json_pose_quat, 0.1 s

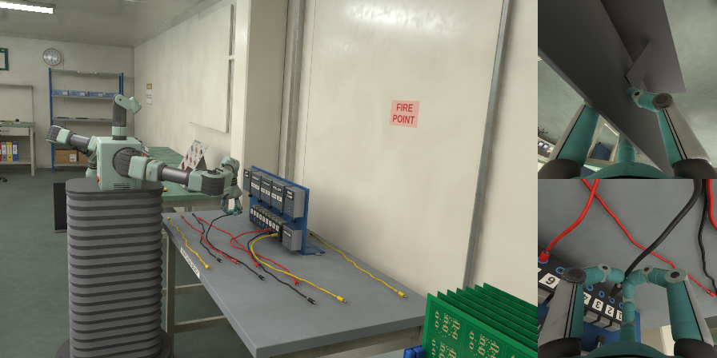R 515 -187 99, 14 4 -99, -29 96 0, 3, tips 0 -13 133, 7 5 132, -5 5 131. L -64 678 51, -2 25 -97, 3 -97 -25, 0, tips 0 7 146, 5 -6 146, -4 -6 145. Base. Camera -179 -2113 650, 40 90 -18, 91 -40 6
{"right": {"position": [0.515, -0.187, 0.099], "rotation": [0.071, -0.146, 0.987, 0.011], "gripper": 0.003, "thumb": [0.000, -0.013, 0.133], "index": [0.007, 0.005, 0.132], "middle": [-0.005, 0.005, 0.131]}, "left": {"position": [-0.064, 0.678, 0.051], "rotation": [0.128, -0.992, -0.017, 0.006], "gripper": 0.000, "thumb": [0.000, 0.007, 0.146], "index": [0.005, -0.006, 0.146], "middle": [-0.004, -0.006, 0.145]}, "base": [0.000, 0.000, 0.000]}

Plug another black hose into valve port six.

{"right": {"position": [0.526, -0.232, 0.086], "rotation": [0.076, -0.048, 0.996, 0.003], "gripper": 0.000, "thumb": [0.000, -0.010, 0.131], "index": [0.004, 0.002, 0.130], "middle": [-0.003, 0.003, 0.129]}, "left": {"position": [-0.064, 0.677, 0.055], "rotation": [0.129, -0.991, -0.017, 0.006], "gripper": 0.057, "thumb": [0.000, -0.031, 0.114], "index": [-0.035, 0.021, 0.097], "middle": [0.034, 0.020, 0.099]}}
